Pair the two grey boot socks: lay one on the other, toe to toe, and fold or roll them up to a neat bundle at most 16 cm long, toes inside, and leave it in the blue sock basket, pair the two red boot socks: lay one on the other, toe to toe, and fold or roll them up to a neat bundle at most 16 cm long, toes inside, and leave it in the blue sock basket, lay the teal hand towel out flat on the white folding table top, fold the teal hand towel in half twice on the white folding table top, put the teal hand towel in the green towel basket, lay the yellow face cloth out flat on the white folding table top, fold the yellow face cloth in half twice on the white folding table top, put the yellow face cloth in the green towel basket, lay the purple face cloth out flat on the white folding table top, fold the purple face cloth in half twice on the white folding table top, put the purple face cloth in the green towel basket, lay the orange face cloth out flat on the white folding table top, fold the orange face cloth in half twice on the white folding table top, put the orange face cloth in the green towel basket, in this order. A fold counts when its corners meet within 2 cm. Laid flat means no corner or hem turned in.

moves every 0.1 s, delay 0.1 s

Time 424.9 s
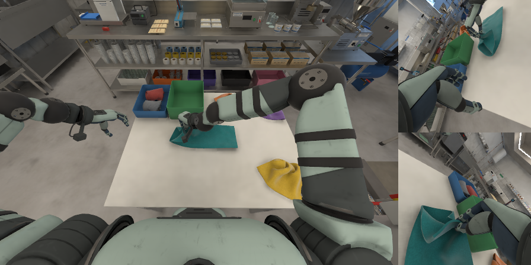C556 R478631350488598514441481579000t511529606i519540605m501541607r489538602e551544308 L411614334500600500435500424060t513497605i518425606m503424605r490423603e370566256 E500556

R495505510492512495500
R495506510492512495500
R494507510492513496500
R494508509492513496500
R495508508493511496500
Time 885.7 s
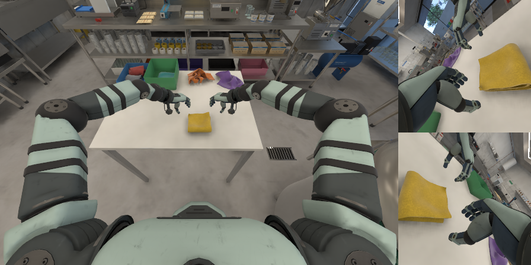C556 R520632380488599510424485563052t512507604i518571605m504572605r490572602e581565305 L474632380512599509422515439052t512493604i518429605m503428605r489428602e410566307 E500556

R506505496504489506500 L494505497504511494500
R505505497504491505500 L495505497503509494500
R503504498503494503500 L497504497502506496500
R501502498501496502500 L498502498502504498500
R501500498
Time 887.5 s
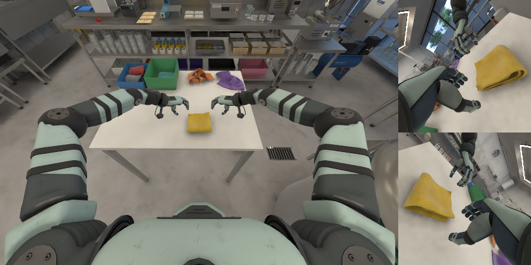C556 R522635379476596513416473547053t512507604i518572605m504572605r490572602e584570303 L471635380524596513415527456052t512493604i518429605m503428605r489428602e407571306 E500556

R492495501497510495500
R490495501495512494500
R489496502495514494500
R487496502495515494500
R488497502494515493500
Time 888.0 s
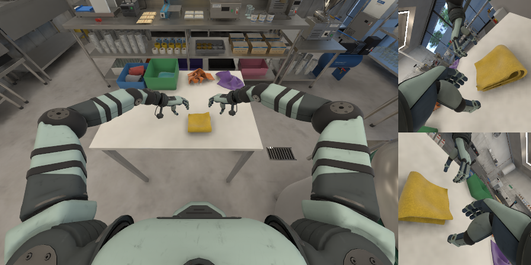C556 R519634380486599510424483563059t512504604i518575605m504576605r490576602e580566305 L471635380524596513415527456052t512493604i518429605m503428605r489428602e407571306 E500556

R488497502494515493500
R488498502494514493500
R487498501493514495500e470499509
R486499502492514496500
R486502502492514497500
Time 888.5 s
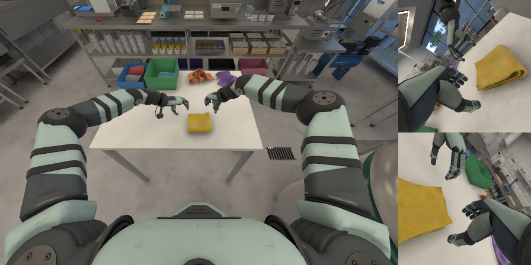C556 R512633382499600500443500582059t512504604i518575605m504576605r490576602e568561309 L471635380524596513415527456052t512493604i518429605m503428605r489428602e407571306 E500556

R485502502491514497500
R484503501491514497500
R484504501491513498500
R486507501490513498500
R489509501490514498500
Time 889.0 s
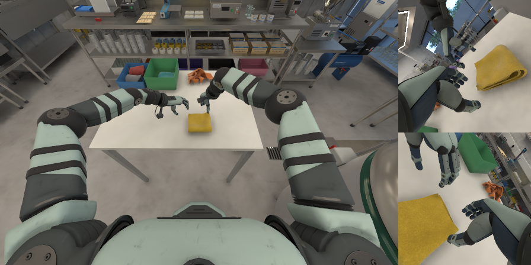C556 R504634383501598483466517592059t512504604i518575605m504576605r490576602e548563312 L471635380524596513415527456052t512493604i518429605m503428605r489428602e407571306 E500556

R491508500492513498500
R493504500494511499500e453527488
R495504498495508498500e475519491
R500510497496505498500e492513499
R503518496e502510500
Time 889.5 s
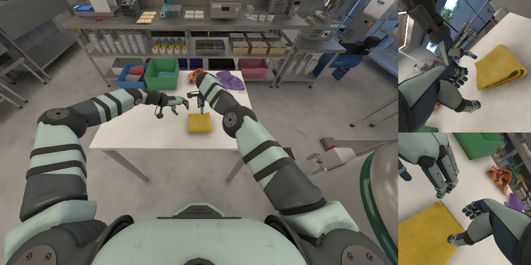C556 R499639384499595468487532594059t512504604i518575605m504576605r490576602e523574309 L472635380524596513415527456052t512493604i518429605m503428605r489428602e408571306 E500556

R503520497499501500500e504510501
R503517497e504508501
R502511496e504503501
R502505496
R502501497
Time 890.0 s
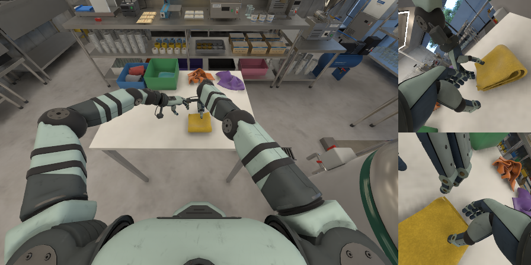C556 R499648383499594465489534593059t512504604i518575605m504576605r490576602e524577309 L471635380524596513415527456052t512493604i518429605m503428605r489428602e407571305 E500556

hold
hold
hold
hold
R503499496
R504499495
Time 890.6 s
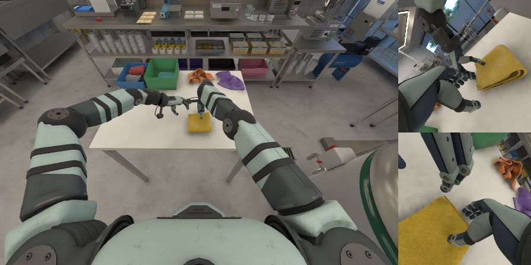C556 R499648383499594466489534593059t512504604i518575605m504576605r490576602e524577309 L471635380524596513415527456052t512493604i518429605m503428605r489428602e407571306 E500556

hold
hold
hold
R501499496
hold
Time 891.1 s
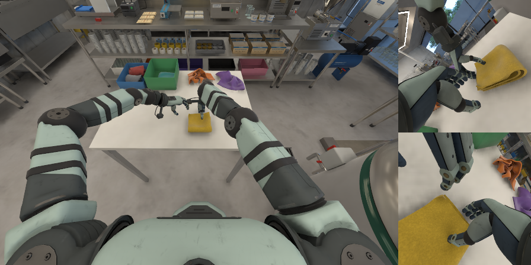C556 R500648383499594466489534593059t512504604i518575605m504576605r490576602e525575309 L471635380524596513415527456052t512493604i518429605m503428605r489428602e407571306 E500556

R502498495
R502499494
R502499494500501501500
R502499493
R502499493
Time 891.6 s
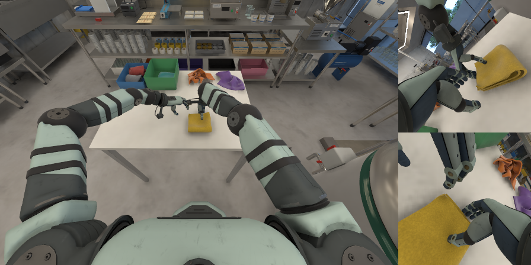C556 R500648381498594466490534593059t512504604i518575605m504576605r490576602e527573310 L471635380524596513415527456052t512493604i518429605m503428605r489428602e407571306 E500556

R502499493
R502499494
R501499494
hold
R501499496
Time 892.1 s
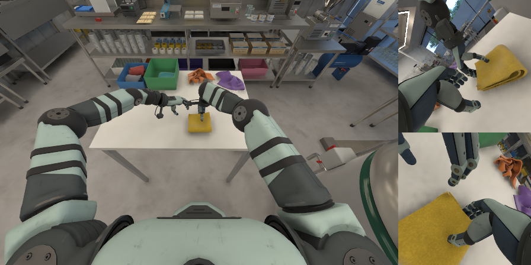C556 R500648379498594466489534593059t512504604i518575605m504576605r490576602e529569311 L471635380524596513415527456052t512493604i518429605m503428605r489428602e407571306 E500556

hold
hold
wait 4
R501500499
hold
hold
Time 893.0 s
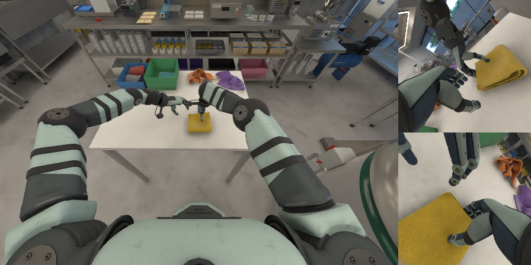C556 R500648379498594465490534593059t512504604i518575605m504576605r490576602e529569311 L471635380524596513415527456052t512493604i518429605m503428605r489428602e407571306 E500556

hold
R502498497
hold
R502499496
R502499496
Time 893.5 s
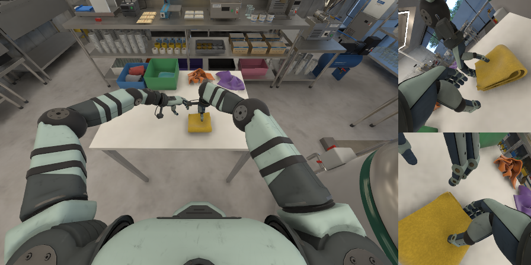C556 R500648379498594466489534593059t512504604i518575605m504576605r490576602e530569311 L471635380524596513415527456052t512493604i518429605m503428605r489428602e407571306 E500556

R502498496
R502498496
R501498495
R501498495
hold
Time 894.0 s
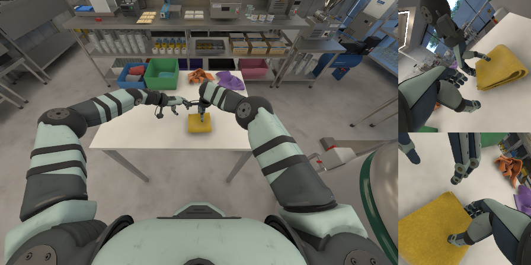C556 R500648377498594465489534593059t512504604i518575605m504576605r490576602e531567311 L471635380524596513415527456052t512493604i518429605m503428605r489428602e407571306 E500556

R502499497
hold
hold
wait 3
R502497498
R502496498
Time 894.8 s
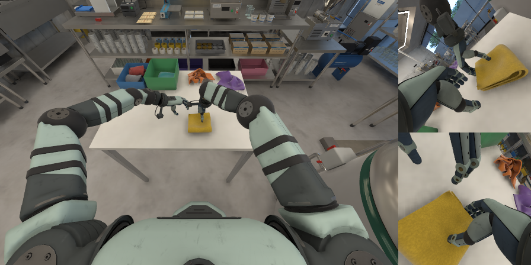C556 R500647377498594466489534593059t512504604i518575605m504576605r490576602e532566311 L471635380524596513415527456052t512493604i518429605m503428605r489428602e407571306 E500556

R501496497
R501497496
R501498496
R501498496
R501498495
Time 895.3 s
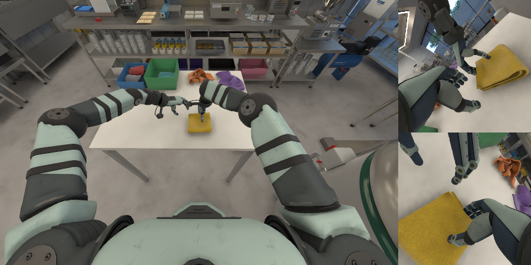C556 R500646376498594466489534593059t512504604i518575605m504576605r490576602e533564311 L471635380524596513415527456052t512493604i518429605m503428605r489428602e407571306 E500556

R501498495
hold
R502499497
hold
hold
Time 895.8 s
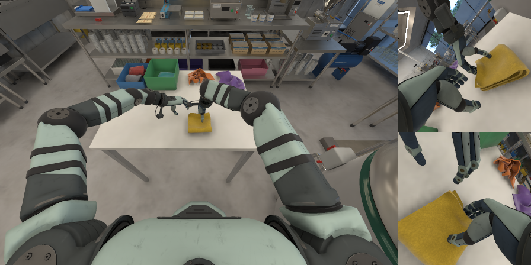C556 R500646375498594466489534593059t512504604i518575605m504576605r490576602e534563311 L471635380524596513415527456052t512493604i518429605m503428605r489428602e407571306 E500556

R501499498
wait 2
R501499499
R501499500
R500500501
R500501502
R500502502
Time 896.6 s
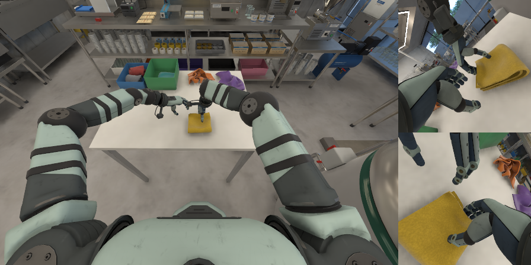C556 R500646376498594465489534593059t512504604i518575605m504576605r490576602e533563311 L471635380524596513415527456052t512493604i518429605m503428605r489428602e407571306 E500556

R501503501500501500500
R502503501
R502504501
R501503502
R501501503
